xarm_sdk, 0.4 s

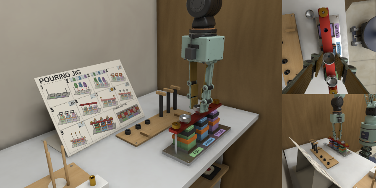R 703 10 150, 0 1 -100, -97 25 0, 39. Camera 323 697 456, 66 -68 -32, -72 -69 -3
arm.set_servo_cartesian([702.7, 10.0, 150.4, 179.8, 0.3, -104.8])
arm.set_gripper_position(187)

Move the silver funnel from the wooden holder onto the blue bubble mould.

arm.set_servo_cartesian([703.4, 9.8, 141.5, 179.9, 0.4, -104.8])
arm.set_gripper_position(151)
